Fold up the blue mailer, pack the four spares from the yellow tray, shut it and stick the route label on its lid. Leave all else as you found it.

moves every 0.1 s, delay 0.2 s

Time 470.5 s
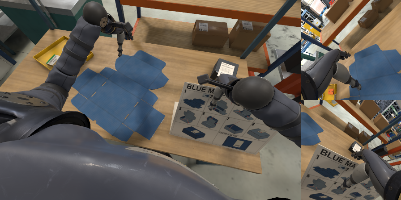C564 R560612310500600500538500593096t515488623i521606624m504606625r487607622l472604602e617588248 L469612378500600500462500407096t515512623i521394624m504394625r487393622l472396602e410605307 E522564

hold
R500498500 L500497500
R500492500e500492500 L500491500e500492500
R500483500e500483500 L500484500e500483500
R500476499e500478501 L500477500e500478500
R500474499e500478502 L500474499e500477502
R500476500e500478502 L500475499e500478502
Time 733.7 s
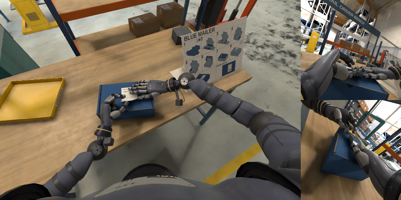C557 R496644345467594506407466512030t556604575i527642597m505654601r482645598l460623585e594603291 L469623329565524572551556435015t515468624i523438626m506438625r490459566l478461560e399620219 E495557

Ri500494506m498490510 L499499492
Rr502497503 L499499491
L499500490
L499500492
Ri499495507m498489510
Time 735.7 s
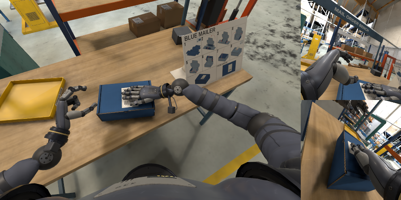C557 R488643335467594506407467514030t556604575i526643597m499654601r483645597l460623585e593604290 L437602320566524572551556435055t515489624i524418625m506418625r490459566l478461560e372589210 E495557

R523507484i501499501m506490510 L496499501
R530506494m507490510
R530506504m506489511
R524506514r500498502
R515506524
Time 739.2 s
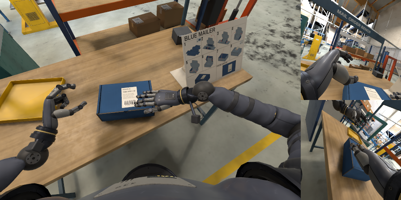C557 R507630319471596504405471513027t556604575i527643597m508648607r482645598l460623585e612593280 L431599319565524572551556435055t515489624i524418625m506418625r490459566l478461560e366577212 E495557

R536482476
R534483478
R521490486
hold
hold
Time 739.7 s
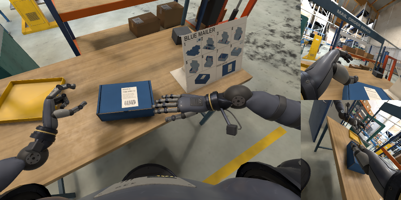C557 R526620306471596505405471513030t556604575i527643597m505653602r482645598l460623585e629573265 L431599319565524572551556435055t515489624i524418625m506418625r490459566l478461560e366577212 E495557

hold
hold
hold
R501500499
hold
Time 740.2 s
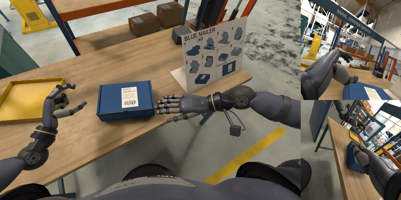C557 R526620306471596504405471513030t556604575i527643597m505654602r482645598l460623585e630571263 L431599319565524572551556435055t515489624i524418625m506418625r490459566l478461560e366577212 E495557

hold
hold
hold
hold
hold
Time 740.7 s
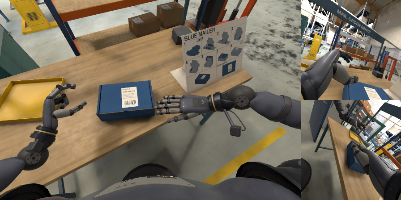C557 R526620306471596504405471513030t556604575i527643597m505654602r482645598l460623585e630571263 L431599319565524572551556435055t515489624i524418625m506418625r490459566l478461560e366577212 E495557

hold
hold
hold
hold
hold
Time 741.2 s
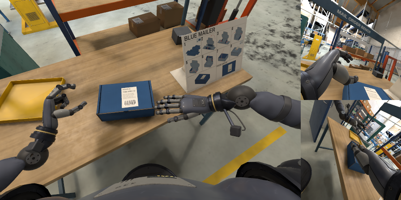C557 R526620306471596504405471513030t556604575i527643597m505654602r482645598l460623585e630571263 L431599319565524572551556435055t515489624i524418625m506418625r490459566l478461560e366577212 E495557

done
